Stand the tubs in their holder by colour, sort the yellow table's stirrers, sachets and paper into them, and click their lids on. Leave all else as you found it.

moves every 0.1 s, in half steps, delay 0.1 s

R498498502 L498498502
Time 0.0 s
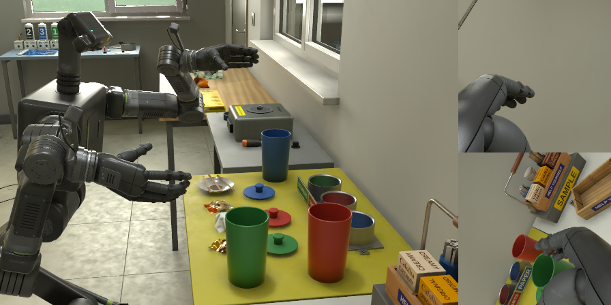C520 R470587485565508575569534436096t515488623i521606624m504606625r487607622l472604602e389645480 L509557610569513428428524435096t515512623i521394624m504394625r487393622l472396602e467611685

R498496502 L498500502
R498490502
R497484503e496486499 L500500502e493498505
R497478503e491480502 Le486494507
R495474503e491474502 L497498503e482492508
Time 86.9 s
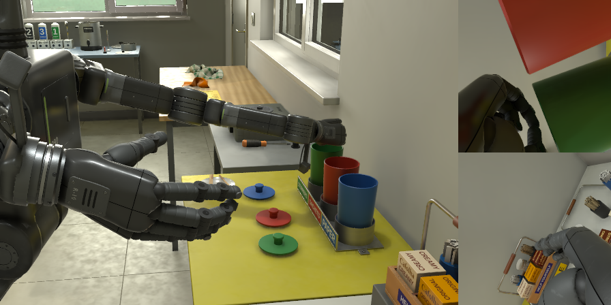C520 R492548382565508575569534436096t515488623i521606624m504606625r487607622l472604602e403602376 L575618612505538593400500506000t517460606i519449608m506456568r490459561l478460555e473584585

hold
hold
Li500501499
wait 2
L500496502t500501500i500498500m500500502r500500501l500500501
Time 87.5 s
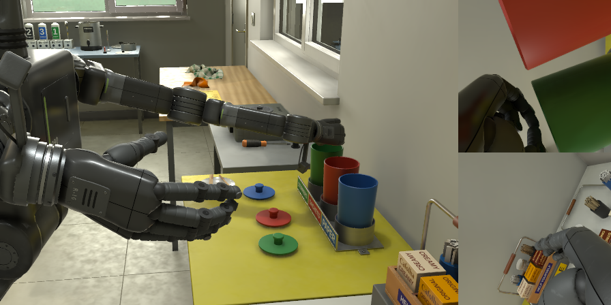C520 R492548382565508575569534436096t515488623i521606624m504606625r487607622l472604602e403602376 L575618613505538593400500506000t517460606i519449608m506456568r490459561l478460555e473584586

L500494502t500506501i499493500m500499503r500501503l501501503
L498494502t500508501i498489500m500499504r500502504l500501504
L498492502i499491500m500500502l500501504
L498490502m500500502r500500502l500500502
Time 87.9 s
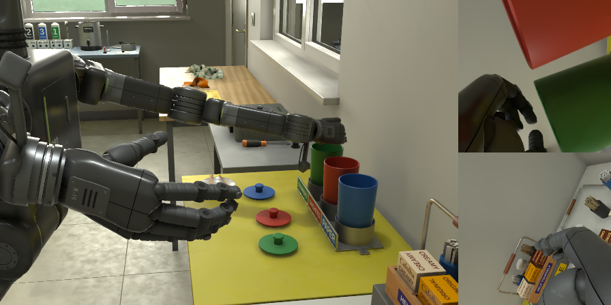C520 R492548382565508575569534436096t515488623i521606624m504606625r487607622l472604602e403602376 L575617613505538593400500506004t517467606i518440608m506455571r490460564l479461558e473584586

L495484503m500500502
L482474506r500499501
L461468510498500500500e473492558
L431482518486500499500m500501501e451498588
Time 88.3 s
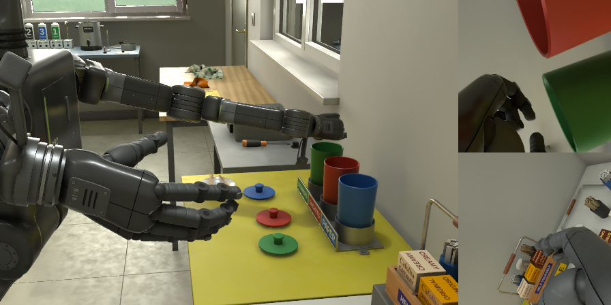C520 R492548382565508575569534437096t515488623i521606624m504606625r487607622l472604602e403602376 L573613613505538592400500506007t517468607i518437608m506456573r490460566l479461559e472583589

L407502525473498500500e429506602
L396516527465498501500e420508600
L397520525461498500500e415502590
L401522524459498500500e416494580
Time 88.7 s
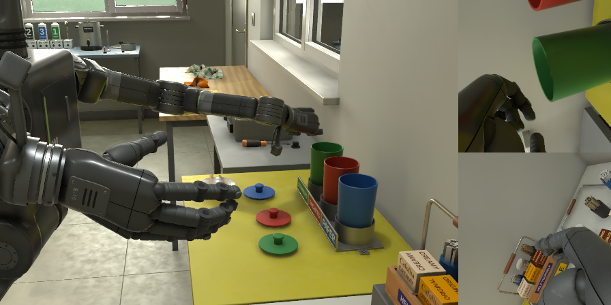C520 R492548382565508575569534437096t515488623i521606624m504606625r487607622l472604602e403602376 L554614617506554584400502506007t517469607i518437608m506457574r490460566l479461559e458584608

L403528524459498502500
L400536526461498502500
L400542526461498502500
L411542524459498502500
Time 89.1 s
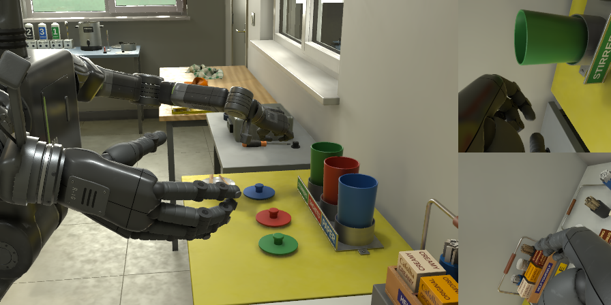C520 R492548382565508576569534437096t515488623i521606624m504606625r487607622l472604602e403602376 L534622621505575566400503504007t517469607i518437608m506457574r490460566l479461559e439582624

L422538522457496499500
L426540521459496500500
L426542521459498502500
L426546521459498502500
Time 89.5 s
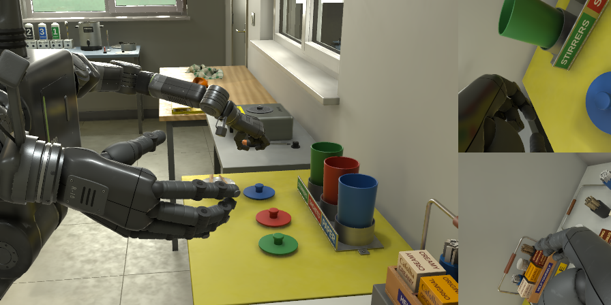C520 R492548382565508575569534436096t515488623i521606624m504606625r487607622l472604602e403602376 L517631624504591542400504502007t517469607i518437608m506457574r490460566l479461559e421574633

L426548521459498500500
L422554520461500500500
L422554522461500502500
L426552521469498502500
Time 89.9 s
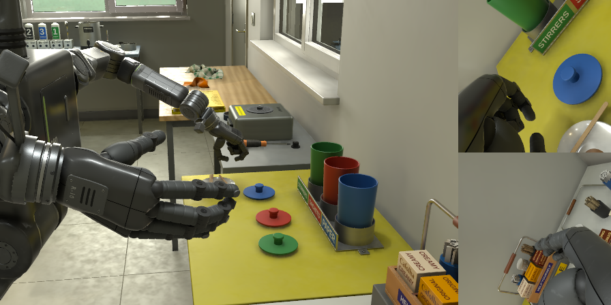C520 R492548382565508575569534436096t515488623i521606624m504606625r487607622l472604602e403602376 L499644628503599511400503500007t517469607i518437608m506457574r490460566l479461559e406559638

L435546519478498499500
L451536510488500499500
L468524506
L485512501
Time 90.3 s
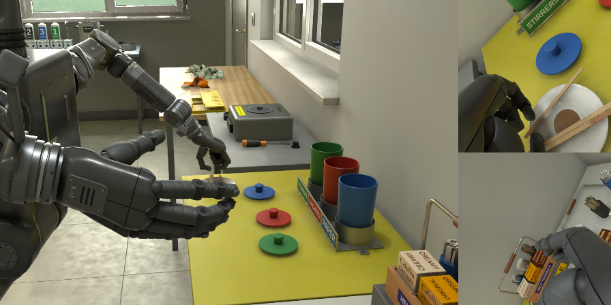C520 R492548382565508575569534436096t515488623i521606624m504606625r487607622l472604602e403602376 L488651630504600500400504499007t517469607i518437608m506457574r490460566l479461559e403554638

hold
hold
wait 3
L505500497
hold
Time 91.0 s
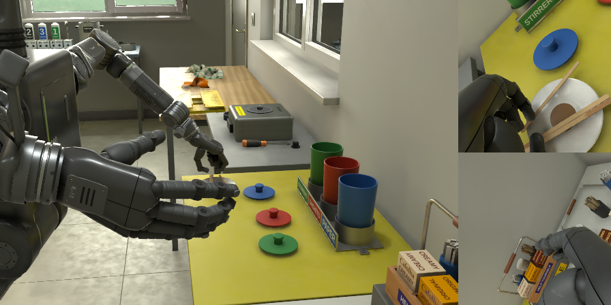C520 R492548382565508575569534436096t515488623i521606624m504606625r487607622l472604602e403602376 L487652630504600500400504499007t517469607i518437608m506457574r490460566l479461559e403554638

hold
hold
L502508500
L500518500
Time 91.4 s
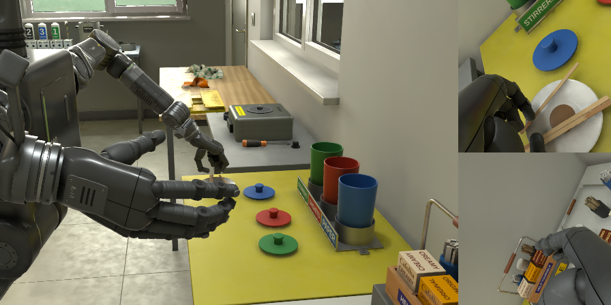C520 R492548382565508575569534436096t515488623i521606624m504606625r487607622l472604602e403602376 L487652630504600501400504499007t517469607i518437608m506457574r490460566l479461559e403554638

L500526500498498502500
L502528502
L502526500
L502520500
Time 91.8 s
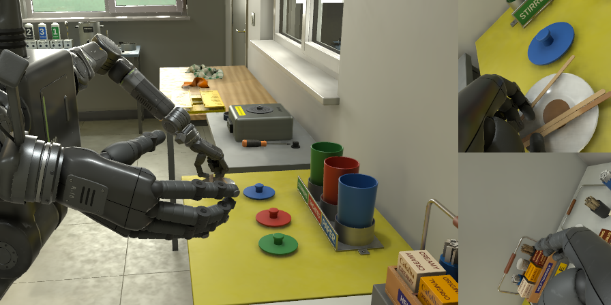C520 R492548382565508575569534436096t515488623i521606624m504606625r487607622l472604602e403602376 L487657630503600500400503498007t517469607i518437608m506457574r490460566l479461559e404557638

L500510500
L500504500
hold
hold
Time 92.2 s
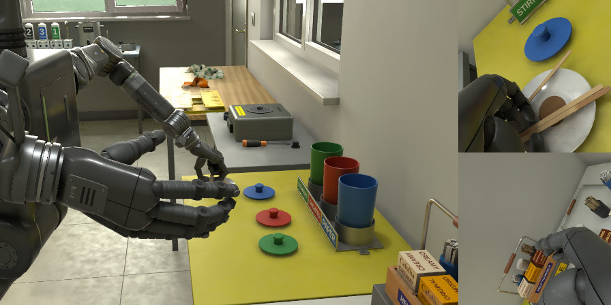C520 R492548382565508575569534436096t515488623i521606624m504606625r487607622l472604602e403602376 L487660630503600500400503498007t517469607i518437608m506457574r490460566l479461559e405559638

hold
Lt500495500i500504501
hold
Li500504500
Li501505500
Lt500503499i500501499
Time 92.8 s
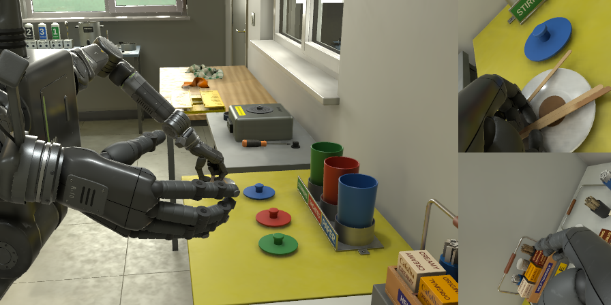C520 R492548382565508575569534436096t515488623i521606624m504606625r487607622l472604602e403602376 L487660630503600500400503498001t517465607i518440609m506457574r490460566l479461559e405559638

Lt501500498i501503498m500500498r500500498l500500499
Lt501498497i501503497m500500497r500500497l501500497
Lt501497499m500500497
Li500502499m500500497r500500497l501500497
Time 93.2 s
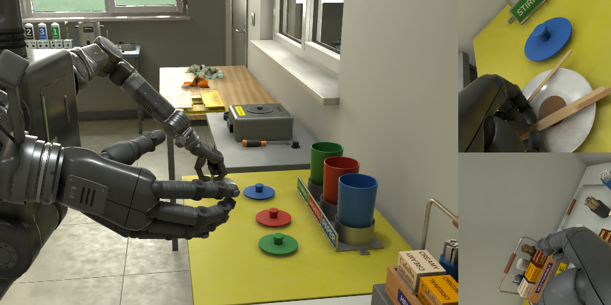C520 R492548382565508575569534436096t515488623i521606624m504606625r487607622l472604602e403602376 L487659630503600500400503498000t518465605i519443607m506457572r490460564l479461558e405559638

Lt500498500m500500497r500500497
Lm500500497r500500497l500500498
Li500503499m500500497r500499498l500499498
hold
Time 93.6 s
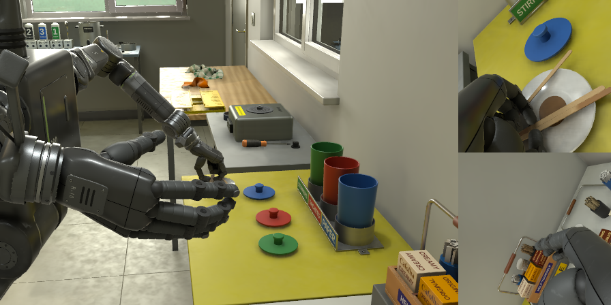C520 R492548382565508575569534436096t515488623i521606624m504606625r487607622l472604602e403602376 L487659630503600500400503498000t518465605i519443607m507457568r491460561l479461555e405559638

Lm500499498r499499499l500499499
Lr499499499
hold
Lr500499499
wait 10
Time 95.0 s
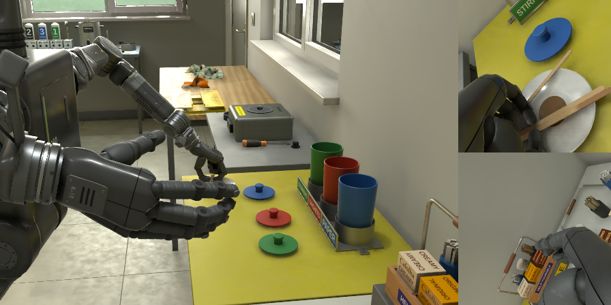C520 R492548382565508575569534436096t515488623i521606624m504606625r487607622l472604602e403602376 L487659630503600500400503498001t518465605i519443607m507456566r490458558l479459553e405559638

hold
hold
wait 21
L502494500
L502486500
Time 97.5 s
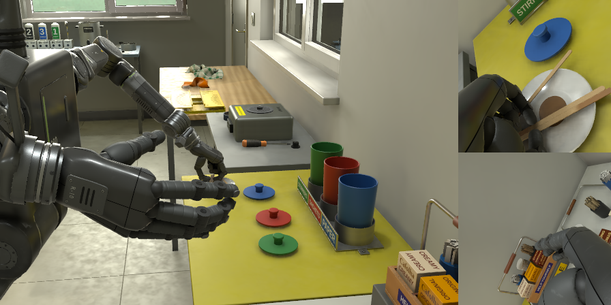C520 R492548382565508575569534436096t515488623i521606624m504606625r487607622l472604602e403602376 L487659630503600500400503498001t518465605i519443607m507456566r490458558l479459553e405559638

L502472500
L502458498t500496498i501504499l500500499
L502456498m500500499r500499499
L502466498t500495498m500500498r500499498l500499498
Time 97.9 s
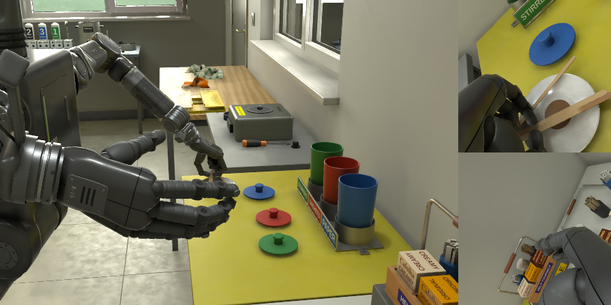C520 R492548382565508575569534436096t515488623i521606624m504606625r487607622l472604602e403602376 L487654630503600500400503498001t517465606i519444607m507456566r490458558l478459553e404556638

L502480500
Li501505498m500499498
hold
hold
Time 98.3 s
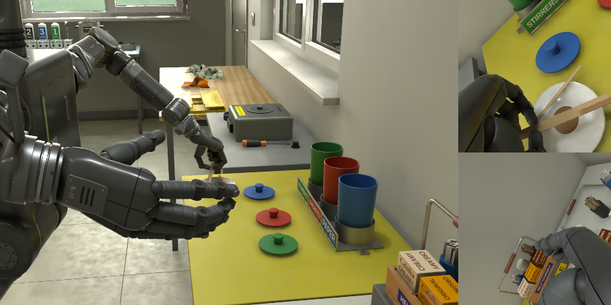C520 R492548382565508575569534436096t515488623i521606624m504606625r487607622l472604602e403602376 L487649630503600500400503498001t517465606i519444608m507455563r490457557l478458551e402552638

hold
L513488499r499499499
L529476496502500500500i500504497
L555458493509502498500
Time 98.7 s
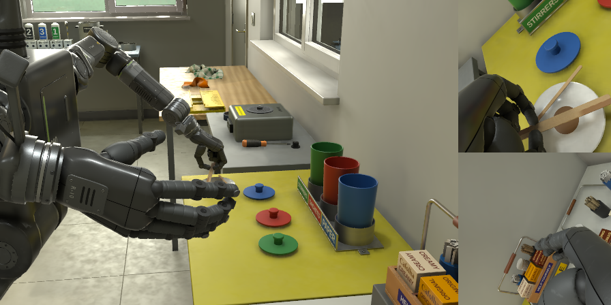C520 R492548382565508575569534436096t515488623i521606624m504606625r487607622l472604602e403602376 L488649630503600500400503498001t517465606i519444608m507455563r490457556l478458551e402552638

L572444489517504495500t501495497
L583432485528506494500
L589428484535508491500
L591428485539508490500
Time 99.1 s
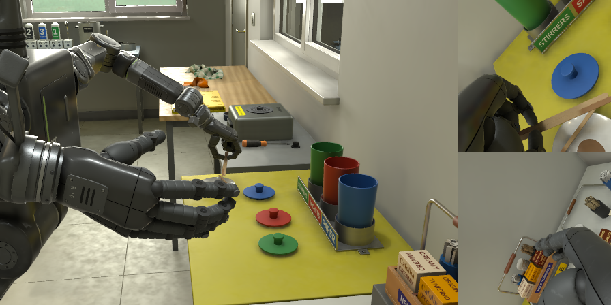C520 R492548382565508575569534436096t515488623i521606624m504606625r487607622l472604602e403602376 L501638629506599511400506501001t517465606i519444608m507455563r489457556l478458551e405557638

L589428484539508490500e551552490
L587428484539508490500
L589428484539508490500
L587434484539508490500
